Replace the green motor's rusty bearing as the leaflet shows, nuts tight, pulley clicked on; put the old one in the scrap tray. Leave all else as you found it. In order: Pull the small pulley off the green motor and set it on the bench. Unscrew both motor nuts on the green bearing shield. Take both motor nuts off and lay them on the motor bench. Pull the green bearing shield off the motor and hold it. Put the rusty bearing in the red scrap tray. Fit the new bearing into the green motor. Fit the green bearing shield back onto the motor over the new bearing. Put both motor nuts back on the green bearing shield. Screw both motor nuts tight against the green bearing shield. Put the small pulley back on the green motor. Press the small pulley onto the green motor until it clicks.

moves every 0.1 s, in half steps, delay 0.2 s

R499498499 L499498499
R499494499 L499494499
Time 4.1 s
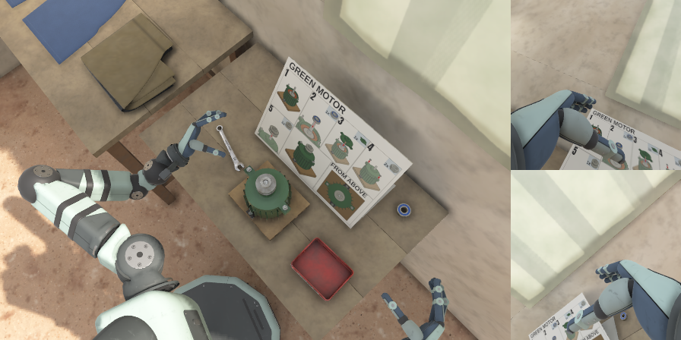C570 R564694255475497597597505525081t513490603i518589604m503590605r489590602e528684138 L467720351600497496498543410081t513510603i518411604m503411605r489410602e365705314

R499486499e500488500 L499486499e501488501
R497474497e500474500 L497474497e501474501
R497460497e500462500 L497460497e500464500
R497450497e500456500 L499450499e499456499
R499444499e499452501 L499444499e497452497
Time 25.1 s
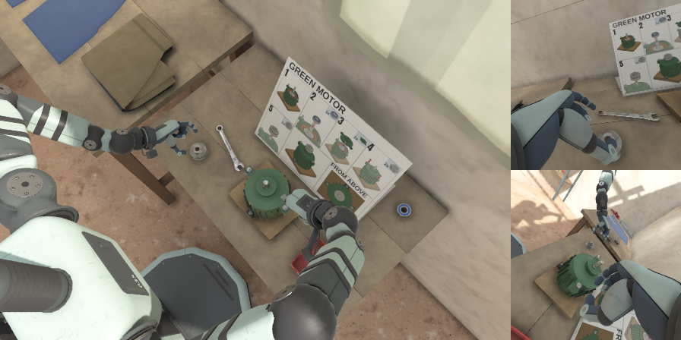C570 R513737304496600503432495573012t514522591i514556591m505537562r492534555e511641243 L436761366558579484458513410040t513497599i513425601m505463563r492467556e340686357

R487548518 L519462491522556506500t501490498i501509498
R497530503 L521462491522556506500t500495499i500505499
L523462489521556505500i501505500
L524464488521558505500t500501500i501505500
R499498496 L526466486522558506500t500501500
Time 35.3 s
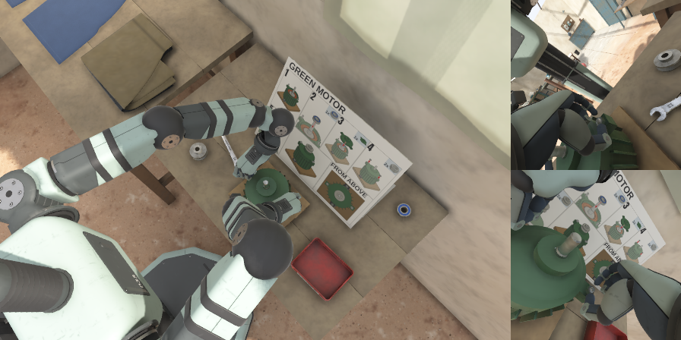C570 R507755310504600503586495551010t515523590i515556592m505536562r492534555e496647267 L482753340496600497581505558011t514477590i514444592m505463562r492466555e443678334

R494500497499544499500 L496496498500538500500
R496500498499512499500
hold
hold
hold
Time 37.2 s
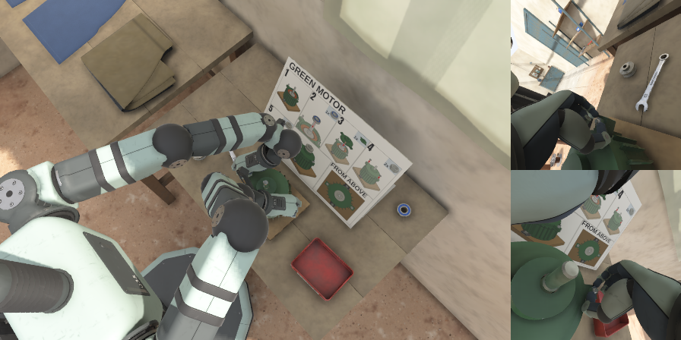C570 R507756311505600500600495506004t514527591i515550592m506536562r492534555e487655278 L482754340495600500599505515006t514475591i515450592m505463562r492466555e448679325

R499500499500416500500t500504499i500498498m500500498r500500499 L499498499500418500500t500498499i500501499
R499500499500406500500t501506498i501495497m500500497r500500497 L500498497501408501500t500496499i500503498m500500499r500500499
R500500497501410501500 L501498499501412501500t501493498i501505496m500500497r500500497
R500500497501414501500t500506498i501493497m500500497 L503496497503420500500t500497499i500503498
R500498497500416500500m500500497r500500498e564494425 L500496497503420500500m500500497
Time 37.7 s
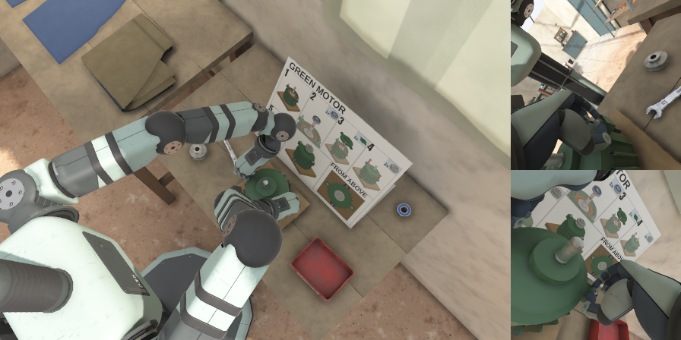C570 R507756311504600502584495554004t515526590i515548591m506536561r492534554e494649270 L481754340495600497579506562005t514476590i515453592m505463562r492466555e443679333

R501498499500414500500t499506498r500500498 L501498499500418500500t500497499i501506497m500500497r500500498
R501498499501406501500m500500497r500500498 L501498499500410500500t500497498i501506496r500500498
R503498500501396501500r500500498 L500496500501402499500t500496498i501507496m500500497r500500498
R503498500500390500500 L501496501501394501500r500500498
R503498500501390499500m500500498r500501498 L500496503501394501500m500500498r500500498
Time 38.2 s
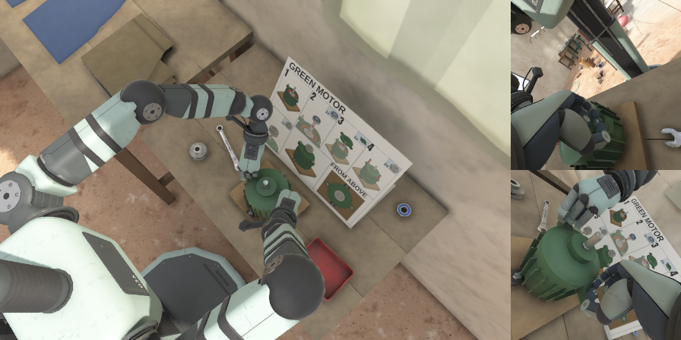C570 R506756312501600504522495597003t516527590i515548592m506537557r492534550e508647253 L482755340499600495514505599004t515474590i515452592m506463557r492466551e433669347

R503498500501388499500 L500496503501394501500m500500498r500499498e428468544
R503498500500390500500 L498498504501394501500
R501498501500390500500t497506497m500501499r500501499 L498498504501394501500
R501498501500390500500 L497498506503394500500m500499499r499499499
R501498501500390500500 L496498504503394500500
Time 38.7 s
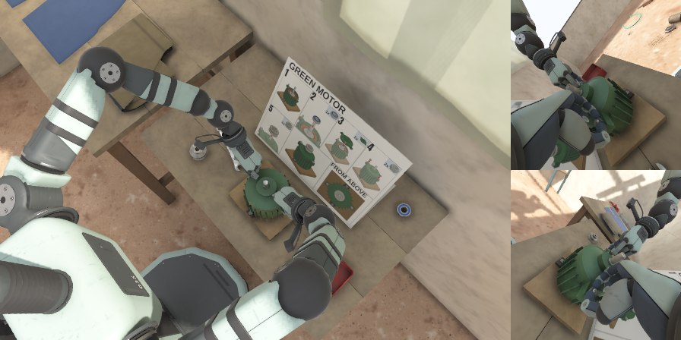C570 R506756312496600504430495571003t517527590i515548592m506537554r492535548e511655255 L482754340503600496426505567004t515474590i515452592m506463554r492465548e415658358

R501498501499392499500 L494498506501394501500
R500498503499398499500 L493500504500402503500i502508495e540494475
R499498501499404499500 L491502503503408503500e557498465
R499498501501410499500 L492504500503414503500t500498499
R497498503501412499500 L490504498501416501500i501507496
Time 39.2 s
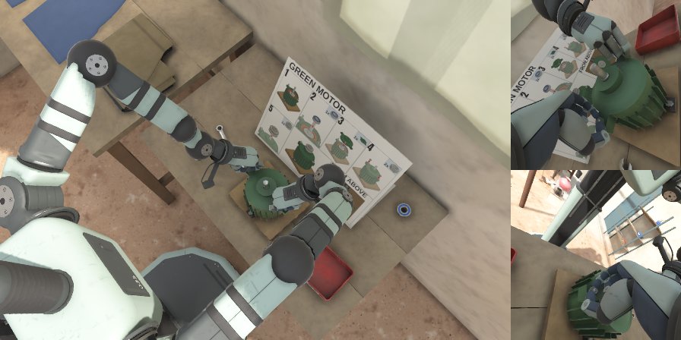C570 R506756311494600499402494481003t516527590i515549592m506538553r492535547e505674267 L483754341505600500403505478004t515473589i515451592m506462553r491464547e415654357

R496498501499414499500 L490504498501416501500
R496496501499406499500 L493504498503410503500
R496496501500400497500t498503499i501493497r500501500 L492504497501402504500i501506497e583522404
R494496500500426497500t500501500i501497499 L492502497503428503500t500499500i500502499e558510422
R493496501500468500500t501500500i500501500r500499500 L493502498503468503500t499500500i500499500e526504461
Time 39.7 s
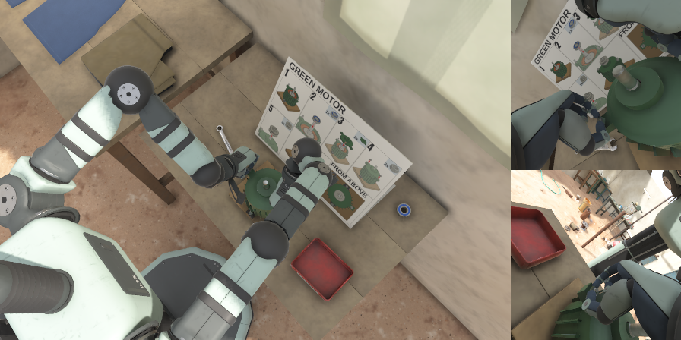C570 R506756310497600495447494415002t515528590i515549592m506538553r492535547e494685276 L482754341504600504447505415004t515473589i516452592m506462553r491464547e434657342

Rt500499500r500499500 L493504498t500501500
Li500499500
R494498500t500498500i500501500 L496502498t500502500i500498500
Rt500497500i500502500 Lt500503500i500497500
Rt499495500i499505499m500500502r500500502 Lt500504500i500495500
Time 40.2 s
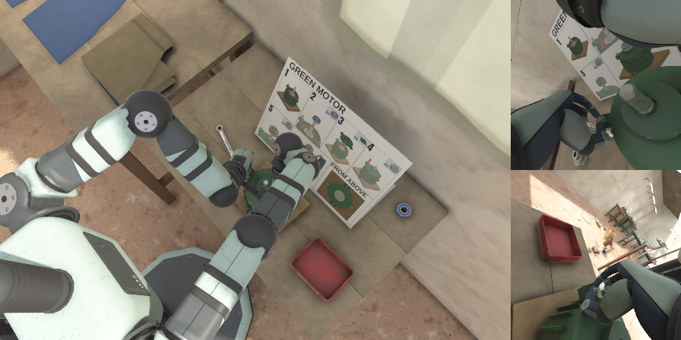C570 R506756311498600495478495403005t516527590i515551592m506538553r492535547e489686279 L481754341501600505478505403005t515474589i516451592m506462553r491464547e442658331

Rt499496500i499505499m500500505r500499504 Lt500502500
Rt499499500i499504499m500499506r500498505 Li499496500m500501504r500501504
Ri500501500m500499506r500499505 Lt500499501m500502506
R497496497i500499500r500500504 Li499499500m500501506r500501504
Rm500500503 L499496499i499500500m500500505r501501504
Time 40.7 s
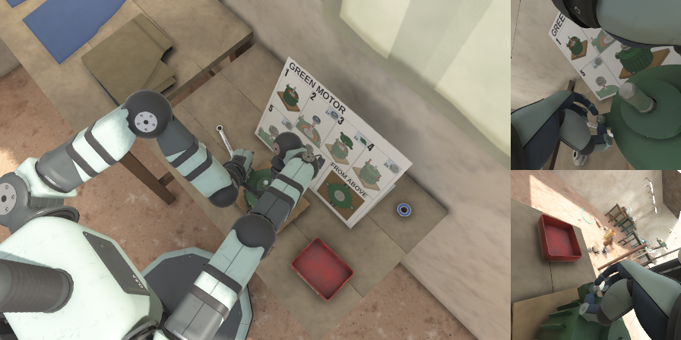C570 R506756311498600495478495403012t515523590i514557591m506537557r492534551e489686279 L481754341501600505478505403011t515478589i516445592m506463554r491464548e442658331

R499496496r500500502 Lm500499504r501501504
hold
Lr500500502
hold
hold
hold
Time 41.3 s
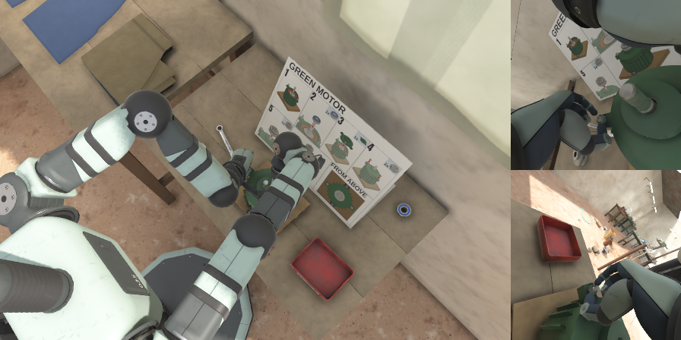C570 R506756311498600495478495403010t515523590i514556591m506536562r492534556e489686279 L481754341501600505478505403011t515477590i514444592m506463562r492466555e442657331

R496496496 L499498499
hold
L500498500
hold
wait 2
R496498496500538500500 L500500497499546499500
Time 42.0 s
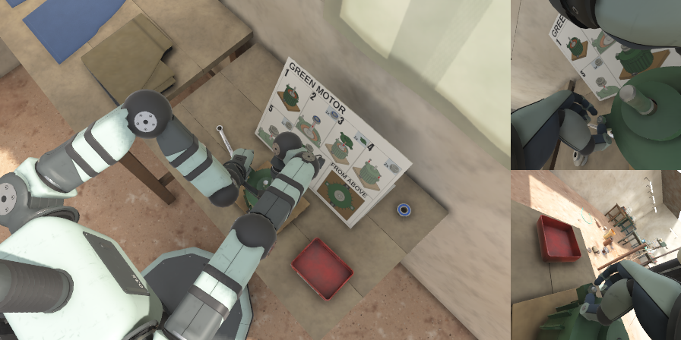C570 R506756311499600495478495403010t515523590i514556591m506536562r492534556e489686279 L481754341501600505478505403011t515477590i514444592m506463562r492466556e442657331

R497498497501576499500 L501500499497592497500
R499498499499586499500 L499498499497600497500
R496498498500578500500 L499498499499590499500
R497498497500572500500 L499498499499586499500
R500498497500572500500 L500496497497586497500
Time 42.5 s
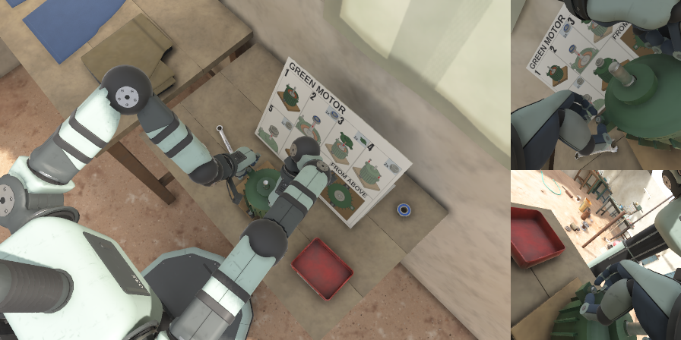C570 R506756311497600495434494425010t515523590i514556591m506536562r492534556e495683275 L482754341503600503428504431011t515477590i514444592m506463562r492466556e433652341

R500498497500572500500 L502494496497588497500
R500498497501578499500 L503494497499596496500
R499498499503590500500 L503496497497608494500e465524530
R500498497501598501500 L503498497496616496500
R500498497501600501500 L500498497497620497500
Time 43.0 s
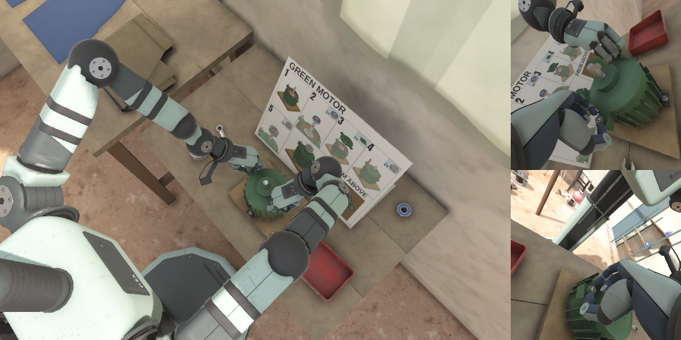C570 R506756311496600498401495485010t515523590i514556591m506536562r492534556e504674268 L482754341504600500400504505011t515477590i514444592m506463562r492466556e416650355

R501498499501600499500 L500498497499620499500
R501498499501598499500 L499500496499618499500
R501498499501600499500e514452459 L499498496499618499500
R500498497503600500500 L496498496499618499500
R502498496501600499500 L496500496497618500500
